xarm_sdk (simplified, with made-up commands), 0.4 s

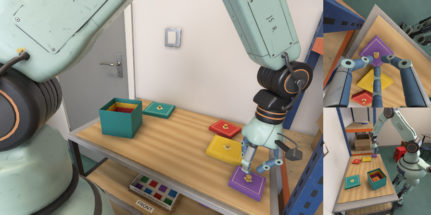R 246 -423 78, -1 1 -100, 6 100 1, 23, tips 0 -20 146, 17 9 146, -17 10 146. Base. Camera -174 -293 417, 86 28 -43, 32 -95 3
arm.set_servo_cartesian([245.8, -422.8, 78.5, 179.7, -0.4, 176.3])
arm.set_gripper_position(138)
arm.move_thumb(0.0, -19.5, 146.2)
arm.move_index(17.1, 9.5, 146.4)
arm.move_middle(-16.8, 10.0, 146.4)
base.move(0.0, 0.0, 0.0)

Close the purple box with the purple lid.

arm.set_servo_cartesian([246.9, -424.0, 71.0, 179.8, -0.4, 176.3])
arm.set_gripper_position(139)
arm.move_thumb(0.0, -18.7, 146.1)
arm.move_index(17.2, 9.4, 146.4)
arm.move_middle(-16.9, 10.1, 146.4)
